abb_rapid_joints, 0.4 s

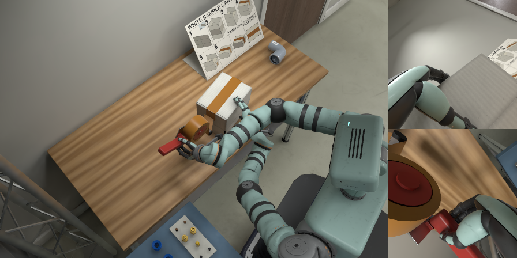R joints 82 13 -67 79 53 -96 -49, 605 69 238, 99 -16 -6, 0 31 -95, 16, tips 13 26 104, 19 56 106, 4 54 106. L joints 69 -12 -90 48 -28 -73 142, 530 -249 135, 80 -38 -46, -41 20 -89, 81, tips 13 10 103, 18 -89 104, 4 -90 105. Torso joints 262. Base. Camera 173 512 1419, 31 -38 -87, -81 -58 -4
T_ROB_R: MoveAbsJ [82.1,13.0,-67.5,79.0,52.9,-96.2,-49.5], vmax, fine, tool0;
T_ROB_R: g_MoveTo 16.0;
T_ROB_R: Set_thumb [13.0,26.2,103.7];
T_ROB_R: Set_index [18.9,55.9,105.5];
T_ROB_R: Set_middle [3.8,53.9,105.9];
T_ROB_L: MoveAbsJ [69.4,-11.7,-90.0,48.3,-27.9,-72.8,142.3], vmax, fine, tool0;
T_ROB_L: g_MoveTo 80.6;
T_ROB_L: Set_thumb [12.7,10.1,103.1];
T_ROB_L: Set_index [18.0,-88.9,103.8];
T_ROB_L: Set_middle [3.7,-89.7,105.0];
Set_torso [262.2];
Set_base [0.0,0.0,0.0];

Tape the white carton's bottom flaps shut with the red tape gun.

T_ROB_R: MoveAbsJ [85.7,21.4,-57.6,89.2,60.1,-96.0,-46.0], vmax, fine, tool0;
T_ROB_R: g_MoveTo 0.7;
T_ROB_R: Set_thumb [5.5,49.0,93.9];
T_ROB_R: Set_index [17.1,37.1,98.1];
T_ROB_R: Set_middle [4.1,43.4,101.5];
T_ROB_L: MoveAbsJ [69.5,-11.6,-89.8,48.2,-27.1,-72.1,141.6], vmax, fine, tool0;
T_ROB_L: g_MoveTo 71.6;
T_ROB_L: Set_thumb [13.1,10.2,103.7];
T_ROB_L: Set_index [17.0,-73.8,106.9];
T_ROB_L: Set_middle [3.4,-77.7,106.2];
Set_torso [260.0];
Set_base [-0.1,0.1,0.0];
